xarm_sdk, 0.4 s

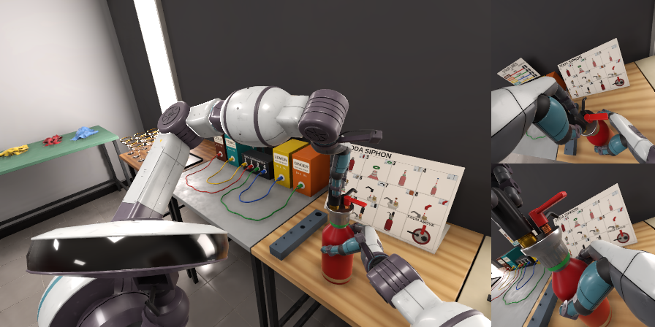R 687 -4 989, 0 87 -50, 100 1 1, 85, tips 22 5 153, 30 109 155, 6 111 155. L 672 -6 1192, -1 0 -100, -90 -43 1, 23, tips 22 -33 153, 30 -75 154, 6 -78 155. Base. Camera 117 -340 1577, 55 72 -43, 76 -65 -11
right.set_servo_cartesian([687.3, -4.3, 989.3, 179.3, -59.9, 91.1])
right.set_gripper_position(607)
right.move_thumb(21.7, 4.7, 153.4)
right.move_index(29.7, 109.3, 154.5)
right.move_middle(6.0, 111.0, 154.7)
left.set_servo_cartesian([671.9, -5.6, 1191.8, 179.7, 0.1, -64.8])
left.set_gripper_position(163)
left.move_thumb(21.8, -33.2, 153.1)
left.move_index(29.7, -75.0, 154.5)
left.move_middle(5.9, -77.8, 154.7)
base.move(0.0, 0.0, 0.0)

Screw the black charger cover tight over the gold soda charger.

right.set_servo_cartesian([687.5, -3.4, 989.0, 179.5, -59.9, 90.9])
right.set_gripper_position(503)
right.move_thumb(23.1, 35.9, 151.4)
right.move_index(29.1, 90.5, 153.8)
right.move_middle(6.5, 99.3, 154.2)
left.set_servo_cartesian([668.2, -6.0, 1192.6, 179.8, -0.6, -103.0])
left.set_gripper_position(56)
left.move_thumb(22.8, -53.1, 148.2)
left.move_index(29.7, -62.9, 150.5)
left.move_middle(5.9, -68.8, 151.6)
